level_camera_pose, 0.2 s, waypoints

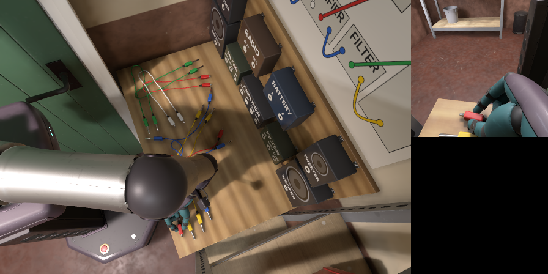R -50 878 -22, 16 77 -62, -97 0 -25, 2, tips 16 34 125, 16 58 126, 7 45 64, -10 42 57, -22 41 51. Base. Camera 892, 4 95 30, 100 -4 0
R487720244516577438403500475002t500500500i500500500m500500500r500500500l500500500 B500500500

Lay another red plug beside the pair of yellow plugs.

R488720244516577438403500475012t499493499i499508500m499499508r500498507l501498506
